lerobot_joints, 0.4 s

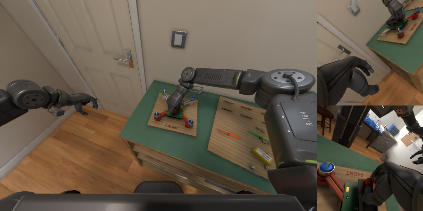R joints 94 30 -112 80 136 -71 -96, 485 -85 93, 0 -1 -100, -66 75 -1, 11, tips 14 22 90, 15 55 91, 6 37 61, -8 34 54, -18 33 49. L joints 121 92 -122 126 85 -53 7, 429 318 172, 0 0 -100, -87 50 0, 32, tips 13 -17 104, 20 -62 105, 5 -62 105, -8 -34 55, -18 -32 50. Torso joints 755. Base. Head 0 50. Camera 131 3 561, 64 0 -77, 0 -100 0
{"right_j1.pos": 93.8, "right_j2.pos": 29.5, "right_j3.pos": -111.8, "right_j4.pos": 79.9, "right_j5.pos": 135.8, "right_j6.pos": -70.9, "right_j7.pos": -96.1, "right_grip.pos": 14, "right_thumb_x.pos": 13.8, "right_thumb_y.pos": 22.2, "right_thumb_z.pos": 89.8, "right_index_x.pos": 14.6, "right_index_y.pos": 54.8, "right_index_z.pos": 91.0, "right_middle_x.pos": 5.6, "right_middle_y.pos": 36.7, "right_middle_z.pos": 61.3, "right_ring_x.pos": -7.9, "right_ring_y.pos": 33.9, "right_ring_z.pos": 54.4, "right_little_x.pos": -17.8, "right_little_y.pos": 32.8, "right_little_z.pos": 49.1, "left_j1.pos": 121.0, "left_j2.pos": 91.5, "left_j3.pos": -121.6, "left_j4.pos": 126.3, "left_j5.pos": 84.8, "left_j6.pos": -52.9, "left_j7.pos": 6.5, "left_grip.pos": 40, "left_thumb_x.pos": 12.8, "left_thumb_y.pos": -16.7, "left_thumb_z.pos": 104.1, "left_index_x.pos": 20.3, "left_index_y.pos": -61.5, "left_index_z.pos": 105.2, "left_middle_x.pos": 4.9, "left_middle_y.pos": -61.8, "left_middle_z.pos": 104.9, "left_ring_x.pos": -8.5, "left_ring_y.pos": -33.7, "left_ring_z.pos": 55.5, "left_little_x.pos": -18.1, "left_little_y.pos": -32.5, "left_little_z.pos": 50.0, "t1.pos": 755.3, "forward.pos": 0.0, "left.pos": 0.0, "turn_left.pos": 0.0, "pan.pos": 0.1, "tilt.pos": 49.9}

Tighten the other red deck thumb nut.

{"right_j1.pos": 106.1, "right_j2.pos": 38.9, "right_j3.pos": -127.6, "right_j4.pos": 102.4, "right_j5.pos": 125.5, "right_j6.pos": -30.0, "right_j7.pos": -43.9, "right_grip.pos": 0, "right_thumb_x.pos": 16.0, "right_thumb_y.pos": 36.6, "right_thumb_z.pos": 83.9, "right_index_x.pos": 17.2, "right_index_y.pos": 40.5, "right_index_z.pos": 84.1, "right_middle_x.pos": 5.6, "right_middle_y.pos": 36.8, "right_middle_z.pos": 57.2, "right_ring_x.pos": -7.9, "right_ring_y.pos": 33.8, "right_ring_z.pos": 51.4, "right_little_x.pos": -16.9, "right_little_y.pos": 32.8, "right_little_z.pos": 46.6, "left_j1.pos": 120.9, "left_j2.pos": 91.4, "left_j3.pos": -121.7, "left_j4.pos": 126.1, "left_j5.pos": 84.8, "left_j6.pos": -52.8, "left_j7.pos": 6.4, "left_grip.pos": 40, "left_thumb_x.pos": 12.9, "left_thumb_y.pos": -16.5, "left_thumb_z.pos": 104.2, "left_index_x.pos": 20.3, "left_index_y.pos": -61.1, "left_index_z.pos": 105.1, "left_middle_x.pos": 4.8, "left_middle_y.pos": -61.9, "left_middle_z.pos": 104.9, "left_ring_x.pos": -8.5, "left_ring_y.pos": -33.8, "left_ring_z.pos": 55.6, "left_little_x.pos": -18.0, "left_little_y.pos": -32.3, "left_little_z.pos": 49.4, "t1.pos": 755.6, "forward.pos": 0.0, "left.pos": 0.0, "turn_left.pos": 0.0, "pan.pos": 0.1, "tilt.pos": 49.9}
